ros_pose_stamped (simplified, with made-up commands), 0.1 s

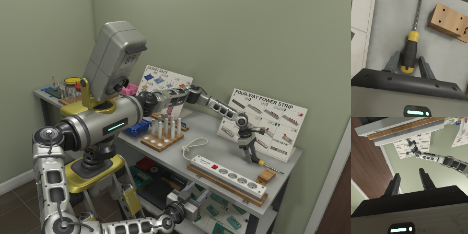R 429 104 141, 0 100 0, -100 0 -1, 50. L 443 609 20, 44 -1 -90, -2 -100 0, 50. Base. Camera 774 -537 793, -53 72 -45, 79 61 5
right_pose: {position: {x: 0.4292, y: 0.1036, z: 0.1407}, orientation: {x: -0.502, y: 0.499, z: 0.499, w: 0.501}}
right_gripper: {position: 0.0502}
left_pose: {position: {x: 0.4430, y: 0.6093, z: 0.0198}, orientation: {x: 0.974, y: -0.009, z: 0.225, w: 0.004}}
left_gripper: {position: 0.0501}
base: {forward: 0.0000, left: 0.0000, turn_left: 0.000}

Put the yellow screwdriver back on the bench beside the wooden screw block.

left_pose: {position: {x: 0.4429, y: 0.6094, z: 0.0199}, orientation: {x: 0.974, y: -0.008, z: 0.226, w: 0.004}}
base: {forward: 0.0001, left: 0.0000, turn_left: 0.000}
